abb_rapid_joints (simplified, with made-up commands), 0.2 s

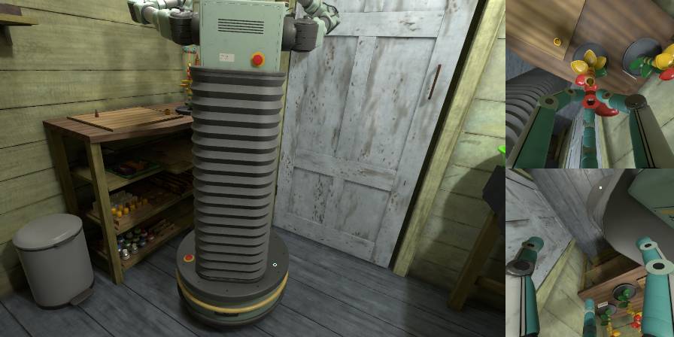R joints 103 27 -49 140 -98 139 162, 238 -138 1171, 0 0 -100, 0 100 0, 142, tips 0 -82 147, 71 41 147, -71 41 147. L joints 108 50 -86 88 -131 137 18, 512 330 1138, 0 -1 -100, 87 50 0, 21, tips 0 19 146, 14 -8 146, -17 -10 146. Torso joints 382. Base. Camera -1017 -82 1117, 92 1 -39, 4 -100 6
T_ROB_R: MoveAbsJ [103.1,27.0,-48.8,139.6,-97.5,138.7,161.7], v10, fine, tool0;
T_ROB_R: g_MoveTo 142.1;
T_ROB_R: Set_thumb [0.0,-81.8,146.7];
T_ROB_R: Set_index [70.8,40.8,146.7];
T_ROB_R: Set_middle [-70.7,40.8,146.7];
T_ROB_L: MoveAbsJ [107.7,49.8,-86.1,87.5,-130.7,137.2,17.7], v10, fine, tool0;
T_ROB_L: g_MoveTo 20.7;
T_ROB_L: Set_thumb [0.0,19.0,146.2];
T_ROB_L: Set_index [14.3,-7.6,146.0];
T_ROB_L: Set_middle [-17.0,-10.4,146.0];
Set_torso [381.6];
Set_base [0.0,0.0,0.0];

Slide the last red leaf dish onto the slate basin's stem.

T_ROB_R: Set_index [70.7,40.8,146.8];
T_ROB_L: MoveAbsJ [105.0,50.7,-85.0,90.6,-131.6,134.9,20.8], v100, fine, tool0;
T_ROB_L: g_MoveTo 5.2;
T_ROB_L: Set_thumb [0.0,13.8,144.2];
T_ROB_L: Set_index [8.1,-4.6,142.9];
T_ROB_L: Set_middle [-10.1,-6.2,142.9];
